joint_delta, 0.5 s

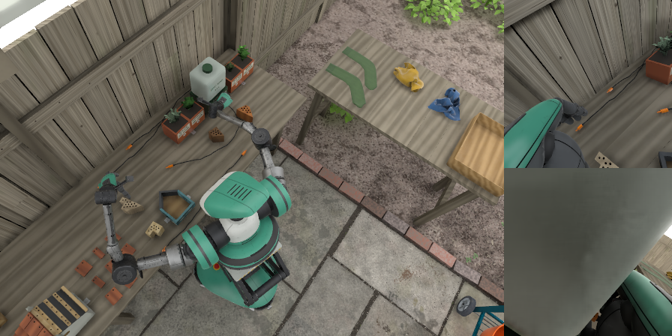R joints 111 29 -109 52 -137 77 -75, 775 -392 34, 27 -27 -92, 33 -87 36, 1, tips 19 34 108, 19 56 108, 6 45 63, -10 44 56, -22 42 50. L joints 112 75 -47 102 95 -99 33, 489 336 307, -1 -23 -97, -100 1 1, 96, tips 15 12 123, 21 -106 124, 4 -106 125, -13 -107 122, -28 -104 102. Torso joints 123. Base. Camera -208 286 1678, 29 -31 -91, -59 -80 8

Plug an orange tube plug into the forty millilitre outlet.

R495481502469504493491499t503529477i507473477m500500500r500500500l501500500 L500499499499499500500500 B500500500
